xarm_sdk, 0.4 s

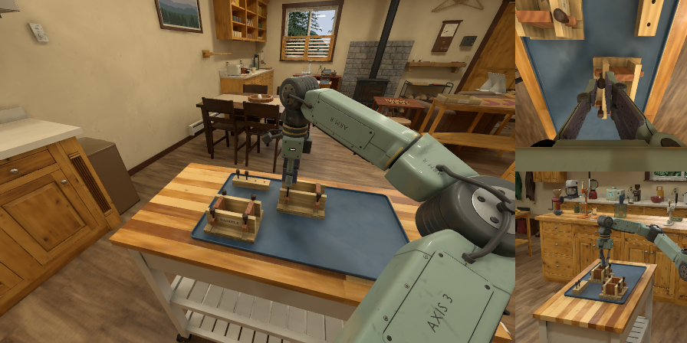R 716 19 1041, 0 0 -100, 100 -4 0, 13. Base. Camera 243 18 1370, 82 17 -55, 20 -98 0
arm.set_servo_cartesian([716.0, 19.0, 1041.0, 179.9, -0.1, 87.6])
arm.set_gripper_position(89)
base.move(0.0, 0.0, 0.0)

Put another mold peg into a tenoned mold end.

arm.set_servo_cartesian([715.3, 19.0, 1034.8, 179.9, -0.1, 87.6])
arm.set_gripper_position(56)
